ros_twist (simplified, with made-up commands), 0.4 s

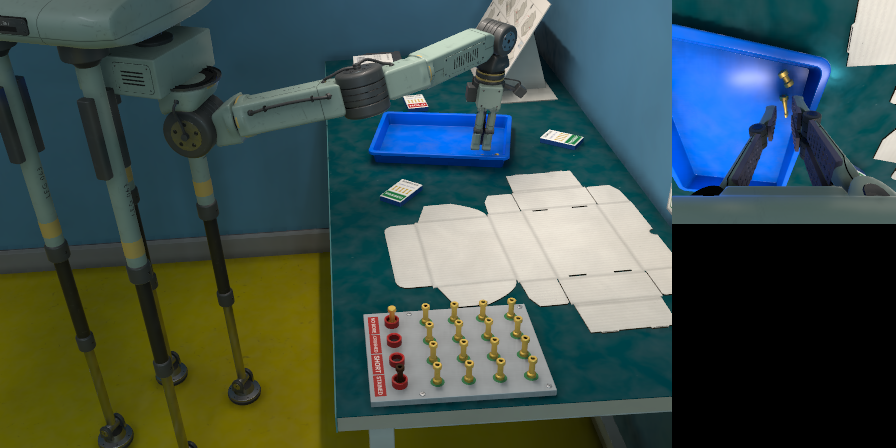R 730 389 56, -9 -4 -100, 38 -93 0, 19. Base. Camera 1121 -1182 839, -38 76 -53, 91 41 -7

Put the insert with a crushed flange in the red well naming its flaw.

twist: {linear: {x: 0.000, y: 0.001, z: -0.062}, angular: {x: 0.00, y: 0.00, z: 0.00}}
gripper: {position: 0.019}
cmd_vel: {linear: {x: 0.000, y: 0.000}, angular: {z: 0.000}}
